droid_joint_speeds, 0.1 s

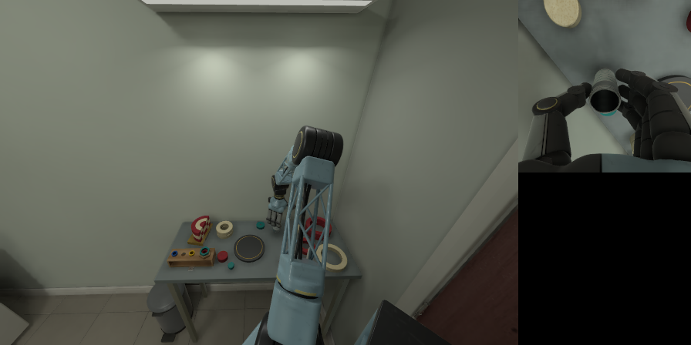R joints 65 39 20 102 -18 43 -141, 489 -506 950, -1 2 -100, -27 96 2, 42, tips 0 -33 175, 30 26 177, 0 32 178, -30 26 177. Torso joints 543. Camera 5 138 1722, 62 -62 -48, -71 -71 0

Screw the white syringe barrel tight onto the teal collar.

[0.00, 0.00, 0.00, 0.00, 0.00, 0.00, 0.00, 0.83, 0.000, 0.000, 0.000, 0.000, 0.000, 0.000, 0.000, 0.000, 0.000, 0.000, 0.000, 0.000, 0.000]
